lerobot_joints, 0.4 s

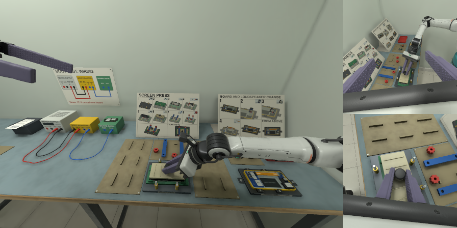R joints 83 47 -96 116 -111 43 18, 484 -39 65, 35 55 -76, 85 -53 0, 27. L joints 93 58 -46 79 -42 91 -37, 463 217 471, 12 -92 -38, -99 -14 3, 128. Torso joints 363. Base. Camera 160 -12 506, 87 -12 -48, -13 -99 0
{"right_j1.pos": 82.8, "right_j2.pos": 47.0, "right_j3.pos": -95.7, "right_j4.pos": 116.3, "right_j5.pos": -111.4, "right_j6.pos": 42.9, "right_j7.pos": 18.3, "right_grip.pos": 21, "left_j1.pos": 93.0, "left_j2.pos": 58.0, "left_j3.pos": -45.8, "left_j4.pos": 78.6, "left_j5.pos": -42.4, "left_j6.pos": 90.8, "left_j7.pos": -37.2, "left_grip.pos": 100, "t1.pos": 362.8, "forward.pos": 0.0, "left.pos": 0.0, "turn_left.pos": 0.0}

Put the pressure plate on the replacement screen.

{"right_j1.pos": 82.2, "right_j2.pos": 47.0, "right_j3.pos": -95.8, "right_j4.pos": 116.1, "right_j5.pos": -112.1, "right_j6.pos": 42.5, "right_j7.pos": 18.4, "right_grip.pos": 16, "left_j1.pos": 93.0, "left_j2.pos": 58.0, "left_j3.pos": -45.8, "left_j4.pos": 78.6, "left_j5.pos": -42.4, "left_j6.pos": 90.8, "left_j7.pos": -37.2, "left_grip.pos": 100, "t1.pos": 362.9, "forward.pos": 0.0, "left.pos": 0.0, "turn_left.pos": 0.0}
